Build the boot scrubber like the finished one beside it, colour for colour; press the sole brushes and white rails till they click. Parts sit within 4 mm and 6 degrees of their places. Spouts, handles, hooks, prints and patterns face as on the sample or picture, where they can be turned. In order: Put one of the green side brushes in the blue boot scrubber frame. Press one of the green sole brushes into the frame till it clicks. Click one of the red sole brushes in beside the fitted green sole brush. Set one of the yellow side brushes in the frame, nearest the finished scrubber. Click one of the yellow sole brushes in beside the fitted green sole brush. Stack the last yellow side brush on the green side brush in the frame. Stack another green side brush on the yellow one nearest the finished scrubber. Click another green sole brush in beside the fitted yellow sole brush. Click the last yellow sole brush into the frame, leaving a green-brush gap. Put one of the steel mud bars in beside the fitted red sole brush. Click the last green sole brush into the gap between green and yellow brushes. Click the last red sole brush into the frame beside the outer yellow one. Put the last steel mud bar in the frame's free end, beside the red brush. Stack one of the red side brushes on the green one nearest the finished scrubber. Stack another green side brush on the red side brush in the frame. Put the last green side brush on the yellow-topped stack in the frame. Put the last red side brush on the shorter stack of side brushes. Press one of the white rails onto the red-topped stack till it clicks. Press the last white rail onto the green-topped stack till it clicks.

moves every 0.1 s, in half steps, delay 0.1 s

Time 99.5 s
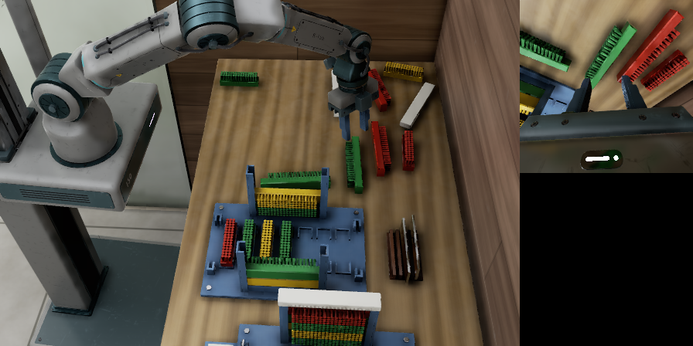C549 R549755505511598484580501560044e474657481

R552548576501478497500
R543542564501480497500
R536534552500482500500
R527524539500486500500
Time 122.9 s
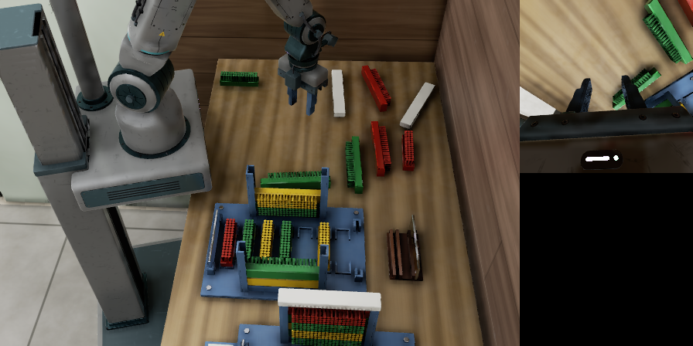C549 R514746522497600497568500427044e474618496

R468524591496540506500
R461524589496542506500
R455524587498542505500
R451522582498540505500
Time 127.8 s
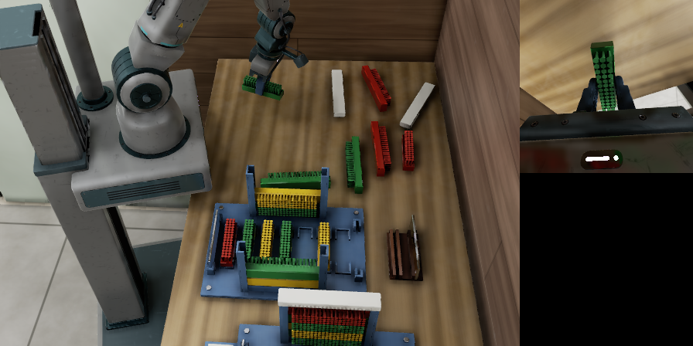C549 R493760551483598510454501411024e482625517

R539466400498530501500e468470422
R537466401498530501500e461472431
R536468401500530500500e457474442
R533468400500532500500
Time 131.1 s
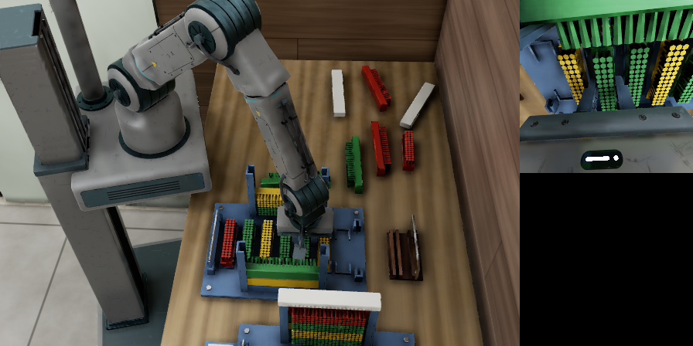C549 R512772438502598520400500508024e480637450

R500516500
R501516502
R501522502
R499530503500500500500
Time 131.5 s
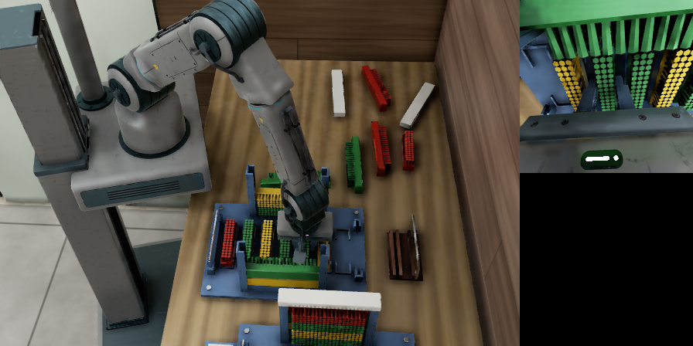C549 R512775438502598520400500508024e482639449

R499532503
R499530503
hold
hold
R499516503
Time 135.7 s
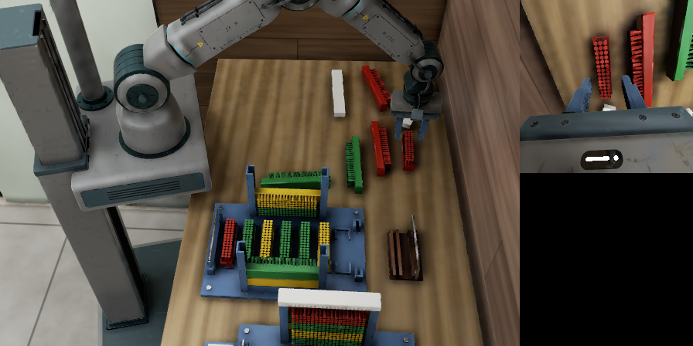C549 R581766509500600500401500513044e511654510

R506544493
R503558497
R502554499
R500538500
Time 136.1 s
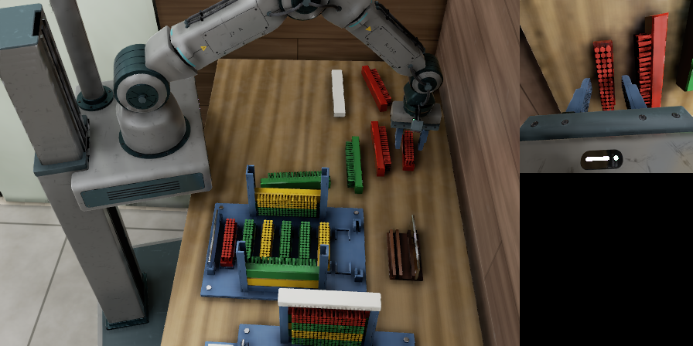C549 R582776508500600500401500513044e515661509

R500522500
R500512500
hold
hold
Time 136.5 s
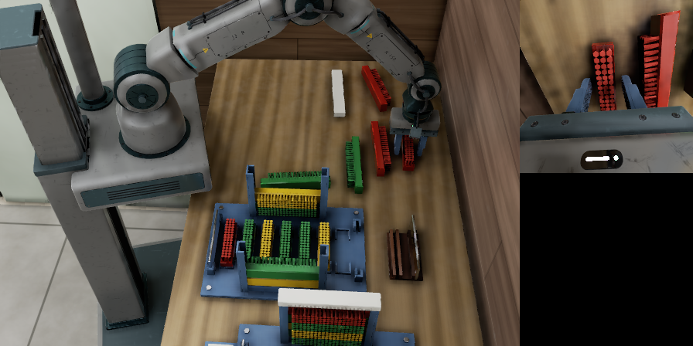C549 R582778508500600500401500513044e516663509

R500502500500502500460
R500502500500502500460
R500502500500500500474
hold
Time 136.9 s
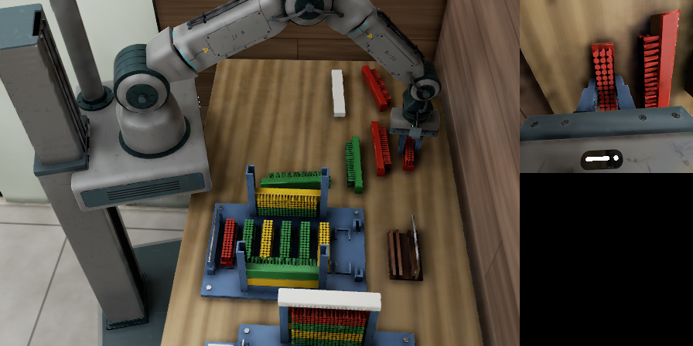C549 R582778508500600500401500514024e516663509

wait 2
R496484495
R490466487
R480452467
R466452447
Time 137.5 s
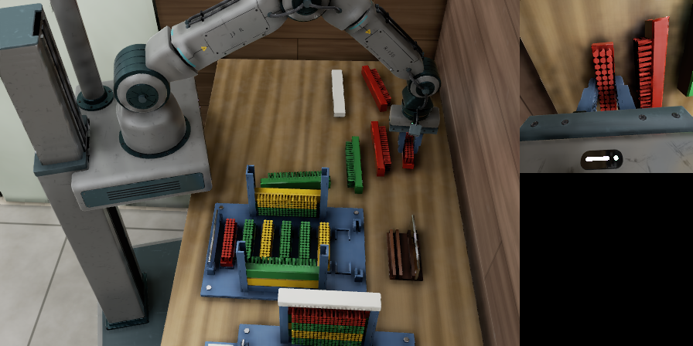C549 R580773505500600500401500514024e513657508

R454458430500498500500
R447468418
R444478415
R443482413501498502500e469456444
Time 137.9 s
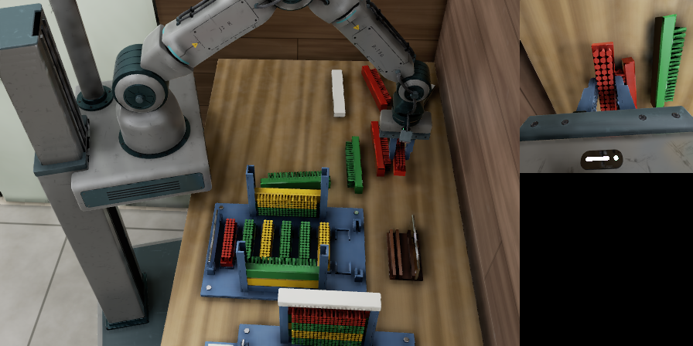C549 R569765490501600500401501513024e507646499

R441482414e466458443
R442482411500498500500
R443482413500498500500
R443482413
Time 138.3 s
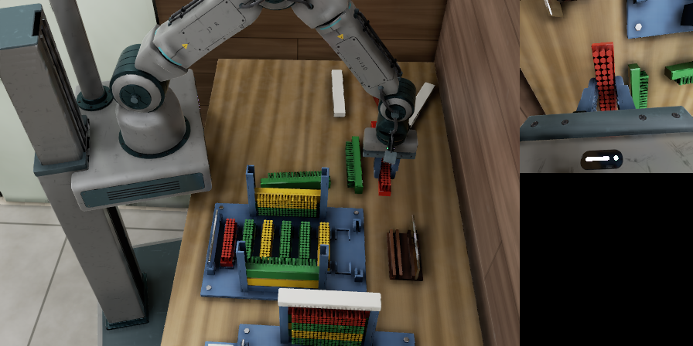C549 R557761472501600501401501511024e500639488

R443484413498498501500
R441486414
R441492414500498500500
R442500411
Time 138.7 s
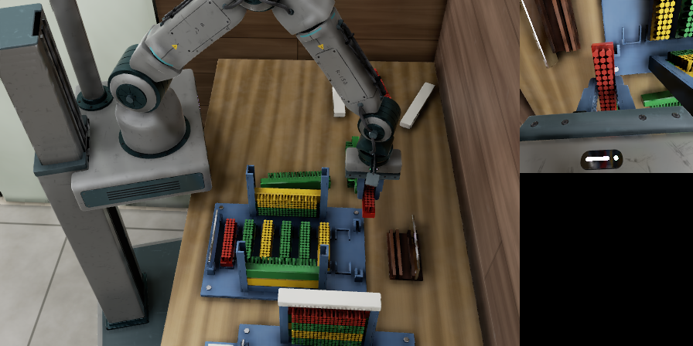C549 R545758454501600500400501510024e493634478

R444518415501498502500
R449532423
R461544442
R475548460
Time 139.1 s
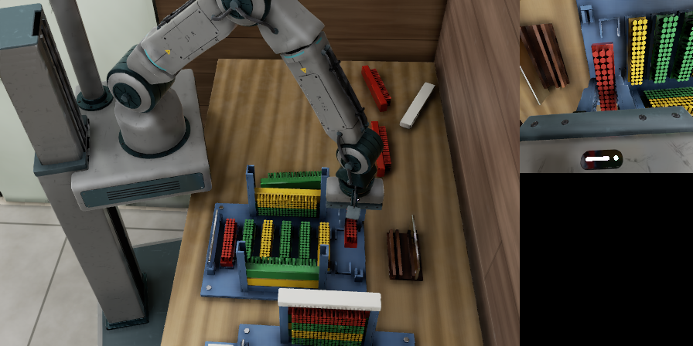C549 R536762440500600501400500509024e491634470

R487544479
R494534491
R499520498
R500508500
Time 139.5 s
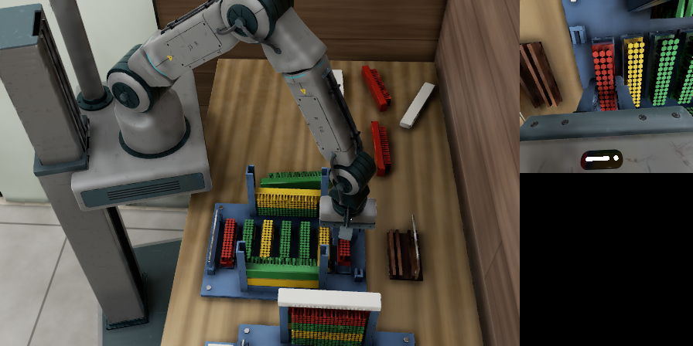C549 R533770436500600500400500509024e493639464

R500502500
hold
R500504500
R500514500
R501524502
R501526502
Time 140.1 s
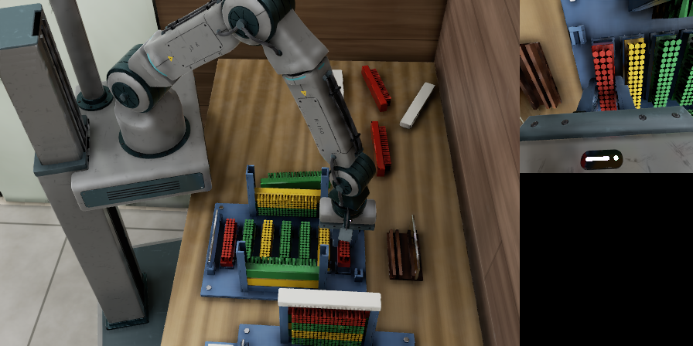C549 R533772436500600500400500509024e495641464

R501522502
R500518500
R500518500
R498524501
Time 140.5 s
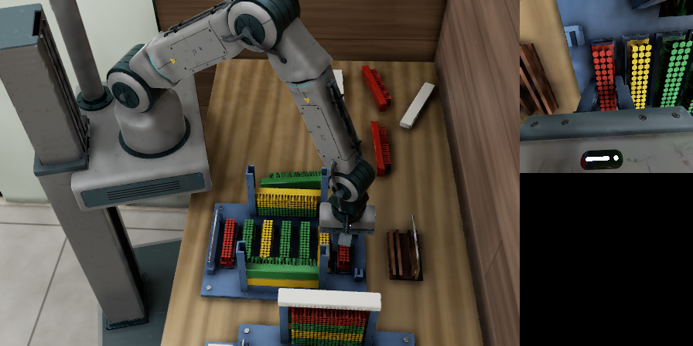C549 R533776436500600501400500509024e496643463

R501528502
R499530503
hold
hold
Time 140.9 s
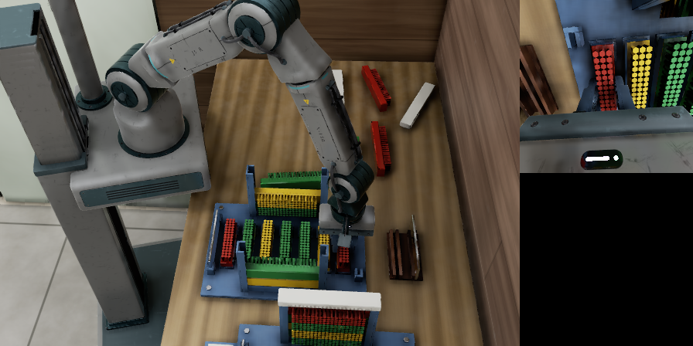C549 R533776436500600500400500509024e496644463

R499534503
R499538503
hold
hold
R501536502
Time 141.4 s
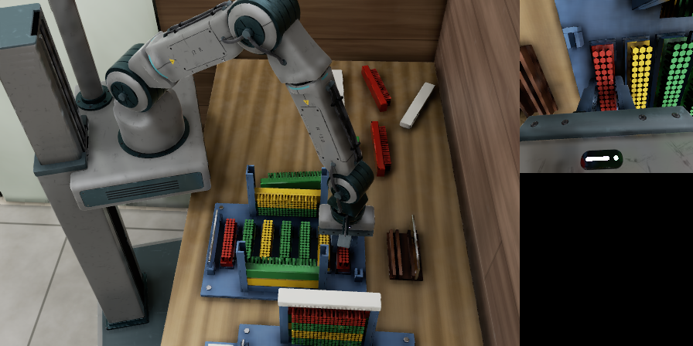C549 R533776436500600500400500509024e497644463

hold
R501534502
R501520502
R501506502500498500510
R501504502500498500506
hold
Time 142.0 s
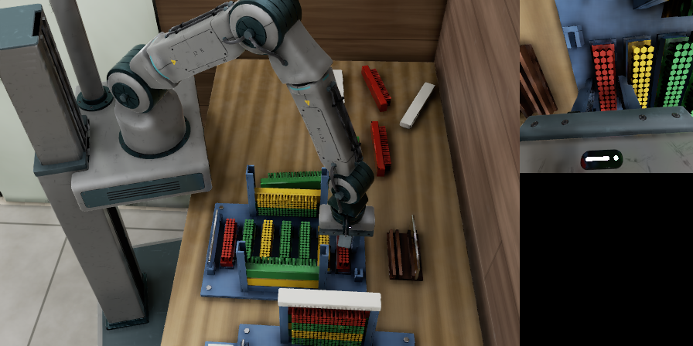C549 R533777436500600500400500508034e496644463

R498498501
hold
hold
hold
hold
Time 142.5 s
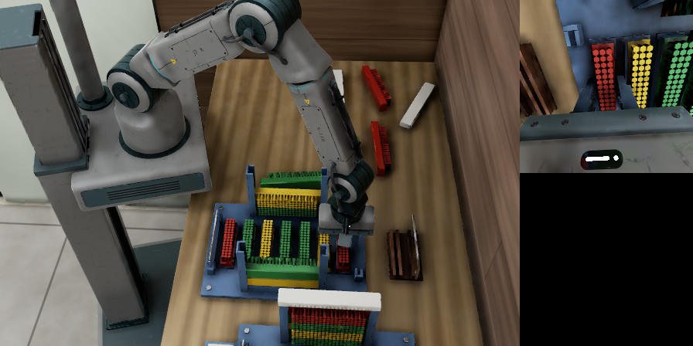C549 R533776436500600500400500508030e496643463

hold
R500484500
R502464499e476472503
R504446498e467462509
R508440499e470462516
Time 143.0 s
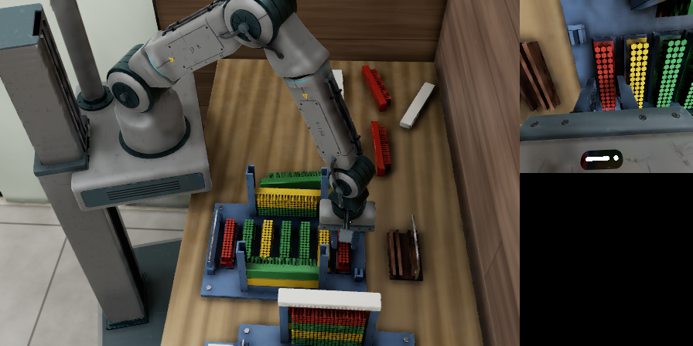C549 R533769436500600500400500508030e493639464

R532446500e487476520
R558458500500500500493e505496517
R583476497
R598486497
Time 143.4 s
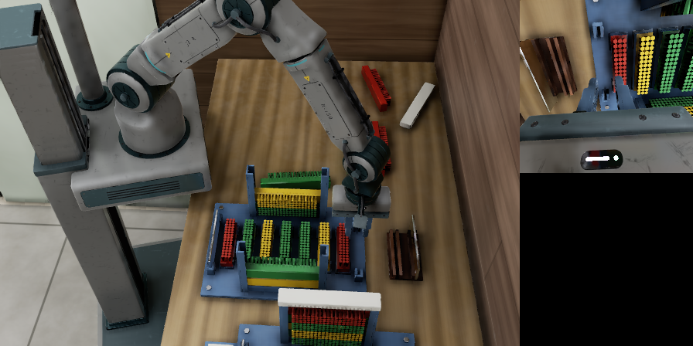C549 R544760436500600500400500508023e493638467

R602492497500498500500
R599494499
R585500496
R570504497
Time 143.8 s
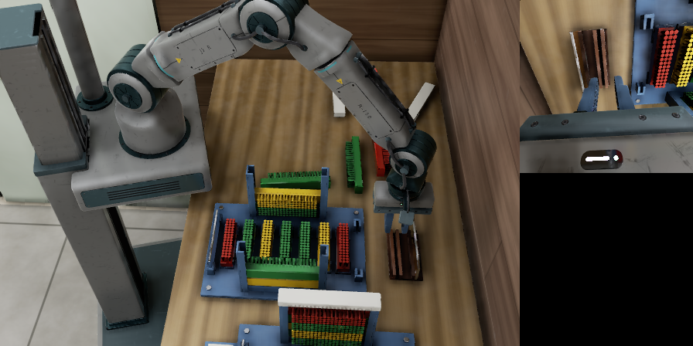C549 R564758435500600500400500507023e502648468

R549512498
R530516501
R515512500
R504506500
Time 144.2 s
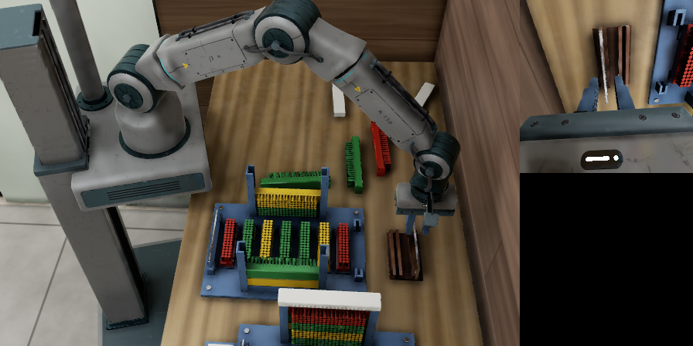C549 R571760435500600500400500507023e506654468

hold
R498502501500498500500
R500502500
hold
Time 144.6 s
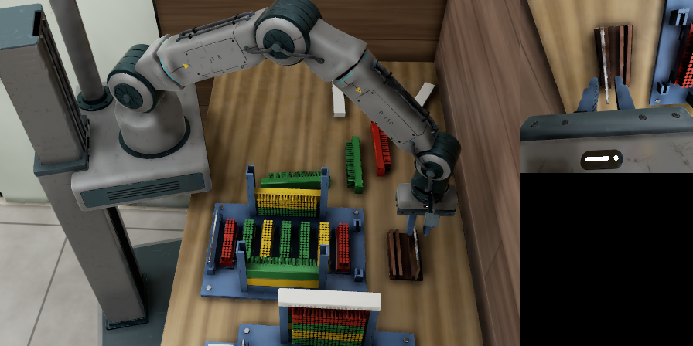C549 R571760435500600500400500507023e506654468

hold
R500506500500502500500
R503514501500504500500
R503536501
R501552502
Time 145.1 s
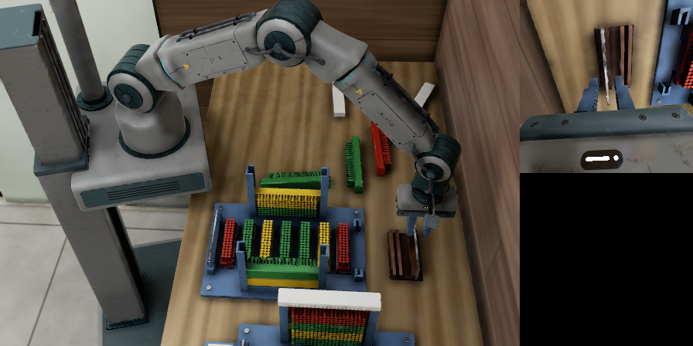C549 R572763435500600500400500508023e507656468

R500554500
R500538500
R500524500
R500512500
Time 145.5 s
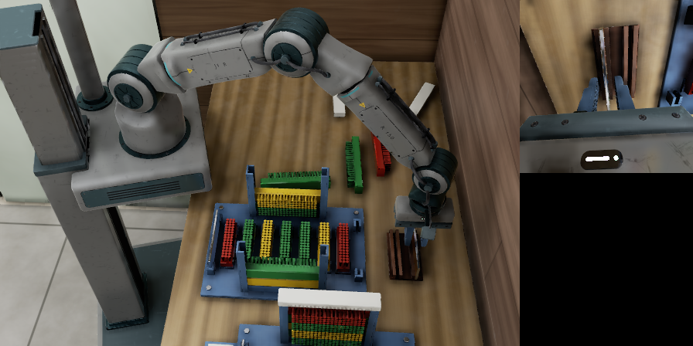C549 R571771435500600500400500508023e509660467

hold
hold
R500502500500500500477
hold
hold
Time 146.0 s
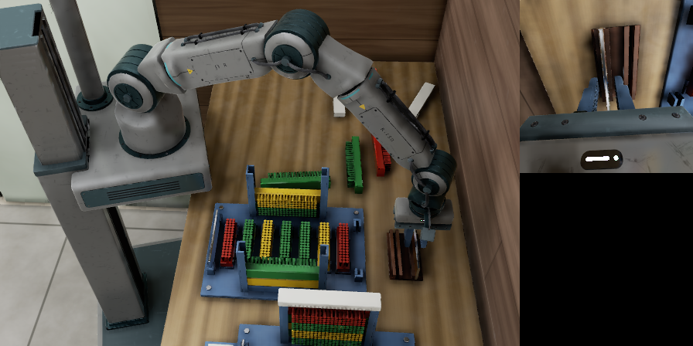C549 R572772435500600500400500508005e510661467

hold
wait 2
R500484500
R498464501
R489442500
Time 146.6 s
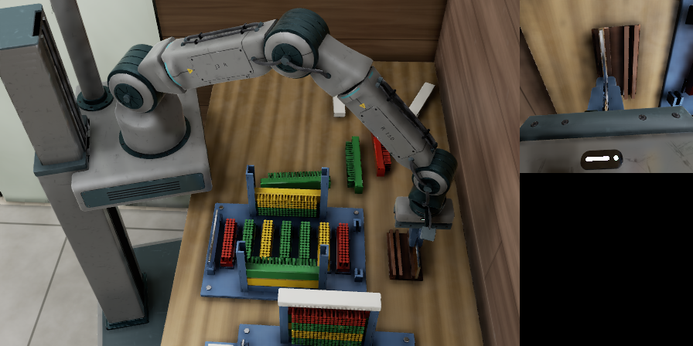C549 R572768435500600500400500508004e509659467

R472434501
R444450501
R418474501
R408492501
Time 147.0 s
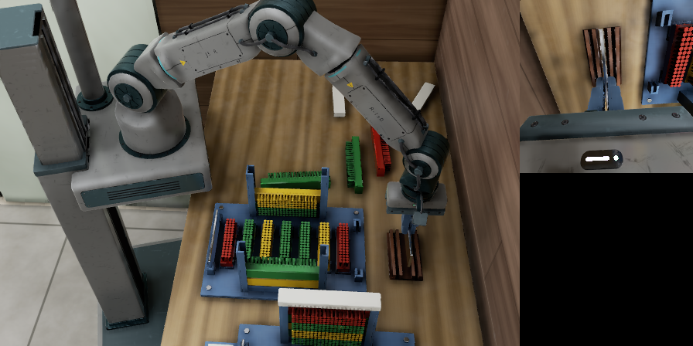C549 R561759435500600500400500508004e501646469

R409498500
R421504502e458458493
R436508502
R455512501
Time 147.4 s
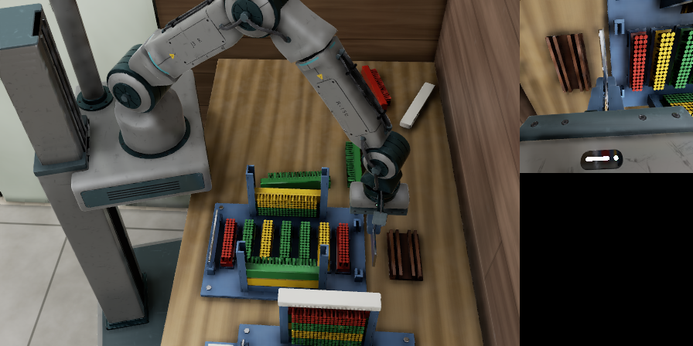C549 R545759435500600500400500508004e493638468

R471516499
R487512499
hold
hold
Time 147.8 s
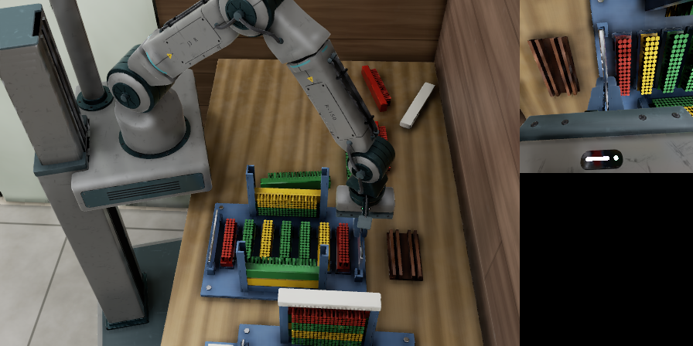C549 R541761435500600500400500508004e492637467

hold
R500514500
R500526500
R500528500
R500520500
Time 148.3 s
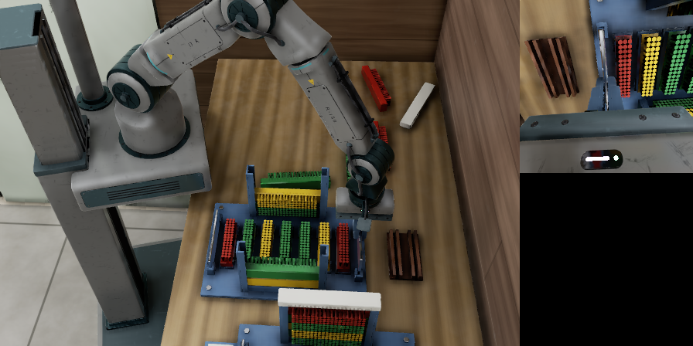C549 R541764435500600500400500508004e494640466

R498514501
R500514500
R500510500
hold
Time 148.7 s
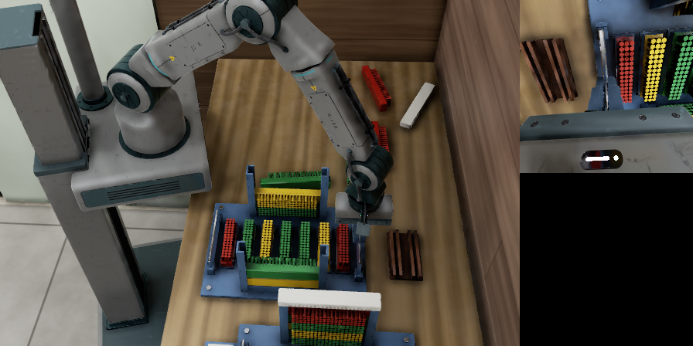C549 R541767435500600500400500508004e495641465

hold
hold
R500512500
R500522500
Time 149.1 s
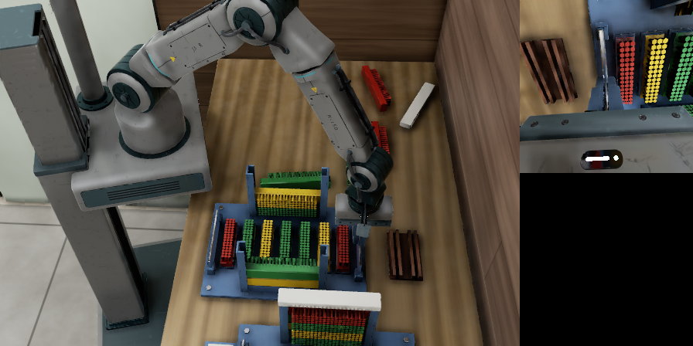C549 R541768435500600500400500508004e496641465

R500522500
R500514500500500500510
R500506500500500500509
hold
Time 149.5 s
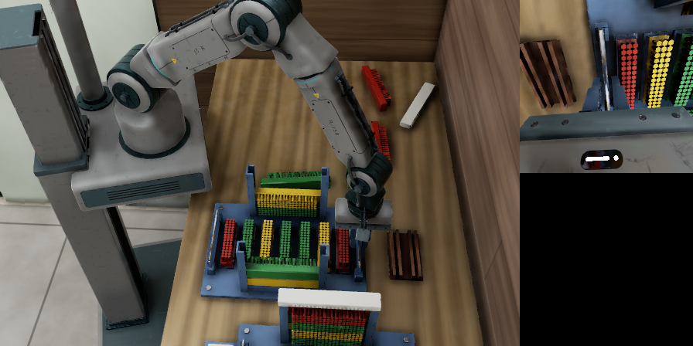C549 R541771435500600500400500508013e497643464

hold
hold
hold
R499482503
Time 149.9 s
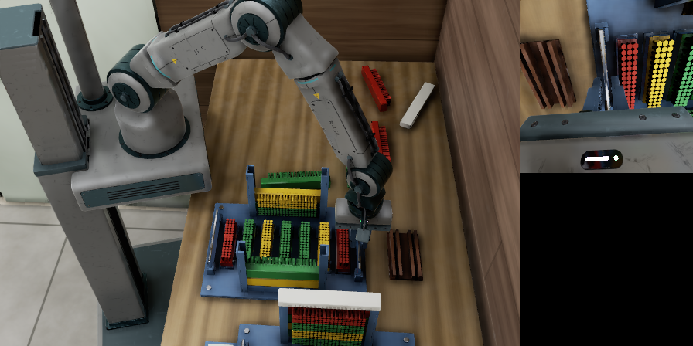C549 R541771435500600500400500508013e497643465

R502464510
R509456533
R517464558
R525478583500498500500
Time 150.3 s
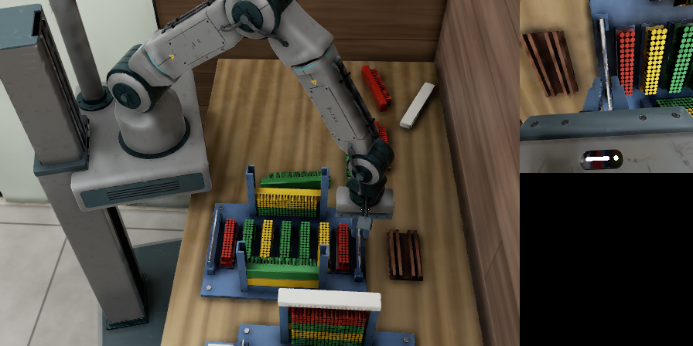C549 R543763441500600500400500508013e495638470

R526490597500498500539
R528498605500498500500
R529500605500498500500
R529500605
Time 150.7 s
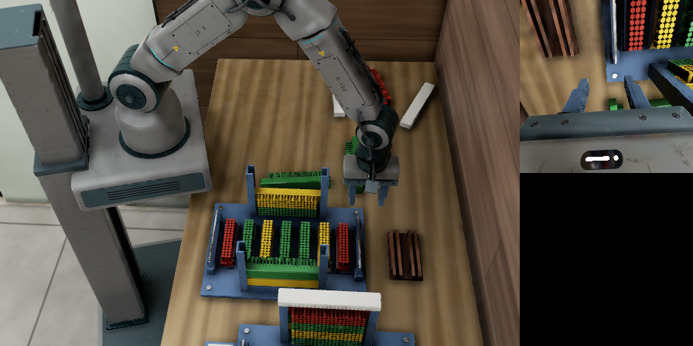C549 R548761459500600500400500507052e496636479

R529500603500498500500
R529500603500498500500e507500553
R529500603500498500500e508502551
R529500603
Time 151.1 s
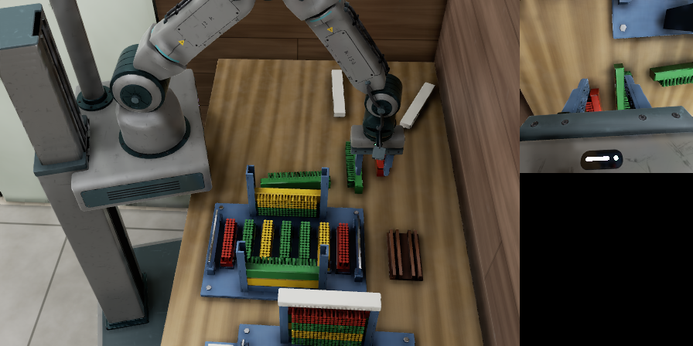C549 R555761483500600500400500505052e499637494

R529500605500498500500
R529500603
R526500597502498499500
R524504581502498499500
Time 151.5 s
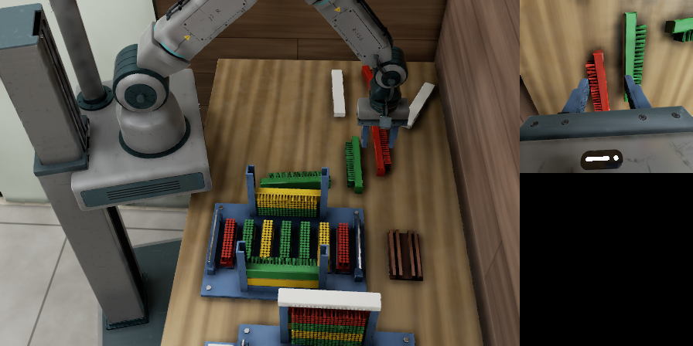C549 R561761504500600500400500504052e501639506

R520508565
R512514547500498500500
R508518531
hold
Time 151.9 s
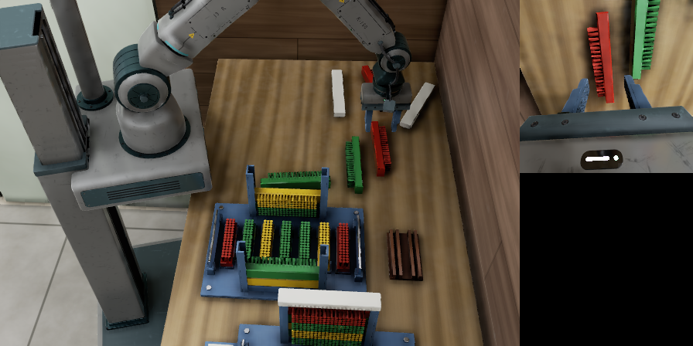C549 R564763515500600500400500503052e503642512

R502506504
hold
hold
R504520498
R506540498
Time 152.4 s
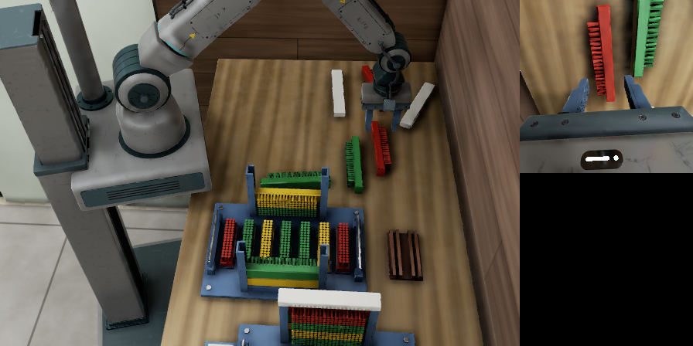C549 R564763515500600500400500503052e503643512

R504558500
R503562501
R502554499
R502540499
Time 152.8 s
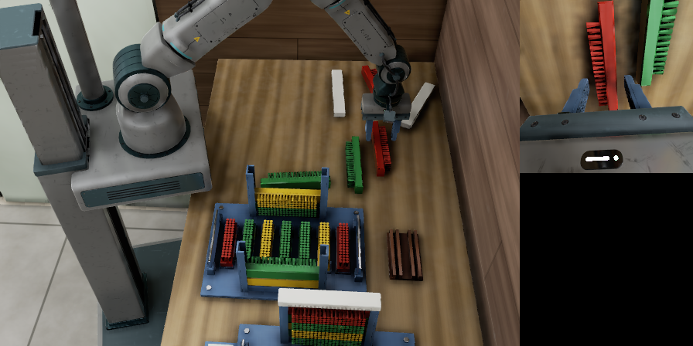C549 R565774515500600500400500503052e509651513

R500522500
R498512501
hold
hold
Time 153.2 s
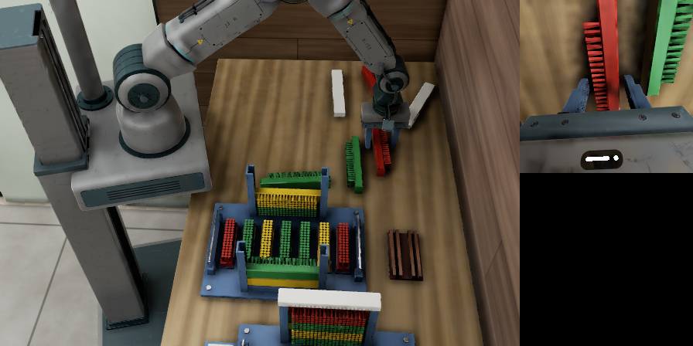C549 R565778515500600500400500503052e510653513

R500502500500500500460
R500502500500500500460
R500502500500500500460
hold
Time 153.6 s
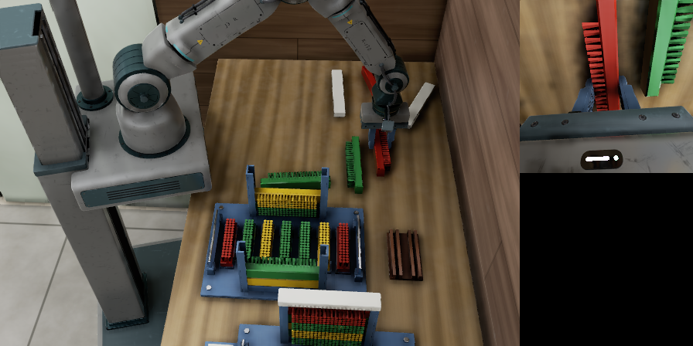C549 R565779515500600500400500503033e510653513

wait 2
R498482496500498500500
R494462490500494500500
R481444473500488500500
R467438457500480500500
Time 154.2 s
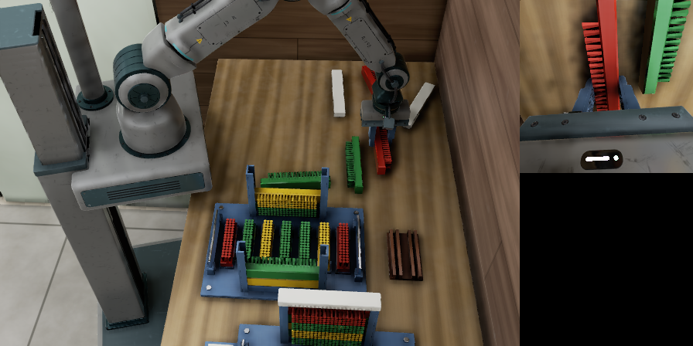C549 R564773514500600500400500500033e506647511

R456436440500474500500e452432446
R449438432501468502500
R445438427501466502500
R445440427500466500500
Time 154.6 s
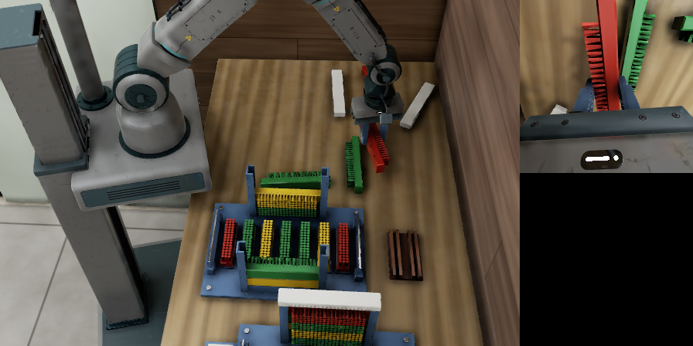C549 R555760502500600500402500480033e496634500

R445440427500466500500
R447440427501466502500
R447440427499466503500
R445442427498466501500
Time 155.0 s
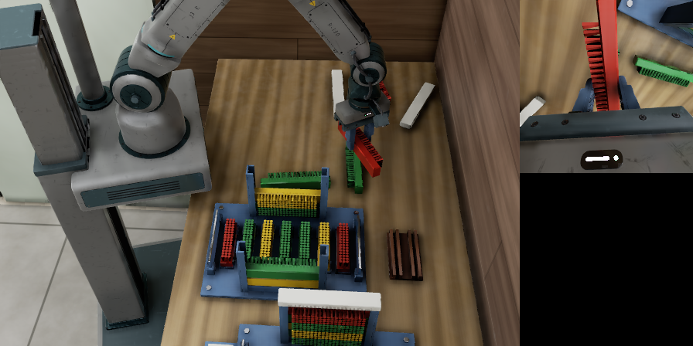C549 R544747487500600501410500457033e483623490

R445444427500464500500
R444450426500464500500
R442466422500464500500
R440484421500462500500
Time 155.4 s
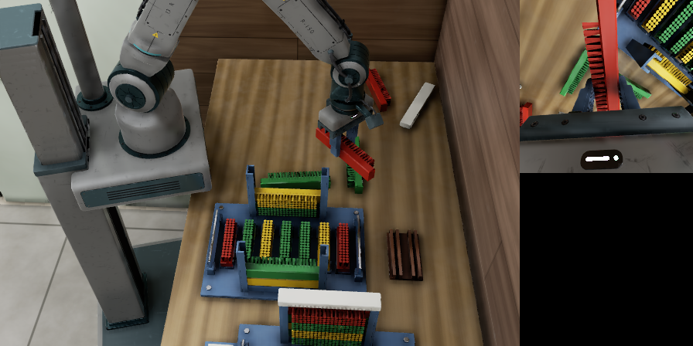C549 R532736472501600500423500436033e469616484

R440496421501462502500
R442500420500462500500
R442502422500462500500
R440500421498462501500
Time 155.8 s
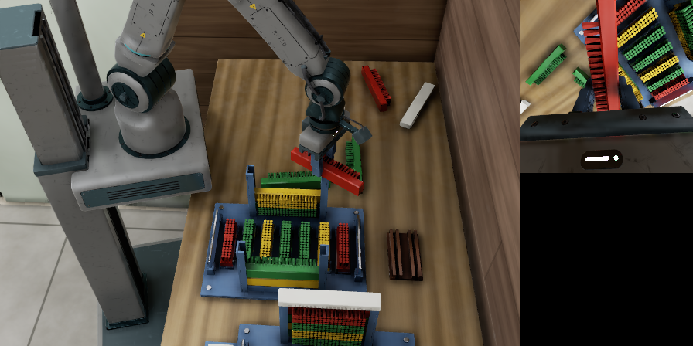C549 R521735457500600501440501420033e463615480

R440500421498462501500
R440502421500462500500
R442502422500464500500
R446502425500466500500
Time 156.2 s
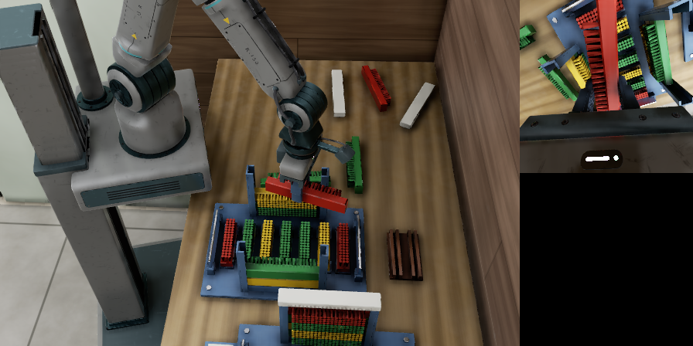C549 R507735439500600501467501406033e456614473

R453502437498468501500
R460502449498474501500
R472502462500482500500
R480502472500488500500
